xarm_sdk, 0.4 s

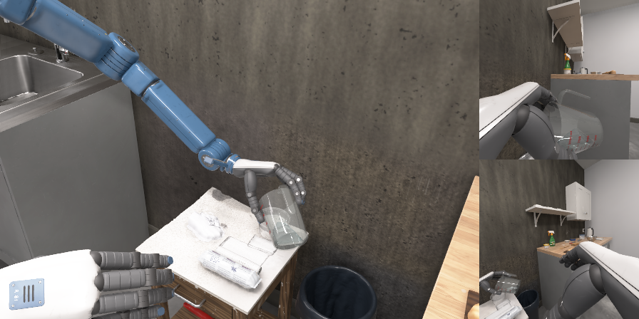R 690 48 442, -6 74 -67, 84 39 36, 136, tips 21 -15 175, 30 148 177, 6 149 178, -18 150 173, -40 147 146. L 659 658 161, 71 -34 -61, -68 -54 -49, 108, tips 20 -1 177, 30 -129 178, 6 -131 178, -18 -126 173, -38 -127 155. Camera 1111 -245 962, -47 71 -53, 83 56 1
right.set_servo_cartesian([689.9, 48.2, 441.7, 151.4, -40.4, 134.4])
right.set_gripper_position(850)
right.move_thumb(21.2, -15.5, 175.3)
right.move_index(29.9, 148.5, 177.0)
right.move_middle(5.6, 149.2, 177.9)
right.move_ring(-17.8, 149.7, 172.7)
right.move_little(-39.9, 147.0, 145.9)
left.set_servo_cartesian([658.7, 657.8, 161.0, -141.2, -38.3, -78.2])
left.set_gripper_position(671)
left.move_thumb(20.3, -1.1, 176.7)
left.move_index(29.7, -128.6, 178.2)
left.move_middle(5.7, -131.3, 177.9)
left.move_ring(-17.6, -126.5, 172.6)
left.move_little(-38.2, -126.7, 155.0)

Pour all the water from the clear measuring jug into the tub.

right.set_servo_cartesian([689.8, 48.2, 441.6, 151.3, -40.4, 134.4])
left.set_servo_cartesian([652.0, 664.2, 161.7, -135.6, -44.9, -82.1])
left.set_gripper_position(578)
left.move_thumb(21.5, -24.6, 177.8)
left.move_index(29.8, -115.8, 178.2)
left.move_middle(5.4, -125.0, 177.8)
left.move_ring(-17.8, -123.2, 172.7)
left.move_little(-38.6, -128.7, 154.7)
